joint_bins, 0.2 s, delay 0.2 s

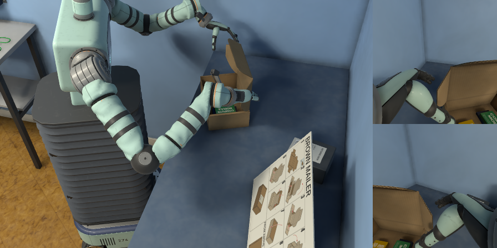R joints 31 49 -15 111 75 -70 84, 539 -190 192, 11 69 -71, 98 -18 -3, 81, tips 13 -10 103, 17 90 104, 4 90 105. L joints 34 34 -15 114 65 -84 92, 535 122 191, 12 -69 -72, -98 -20 3, 81, tips 13 10 103, 18 -89 104, 3 -90 105. Torso joints 261. Base. Camera 276 -1290 1173, 4 71 -70, 99 -10 -4

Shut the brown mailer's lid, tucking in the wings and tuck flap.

136 122 128 102 171 127 81 255 128 128 128 128 128 128 128 128 128 134 127 130 104 165 140 85 255 128 128 128 128 128 128 128 128 128 128 128 128 128
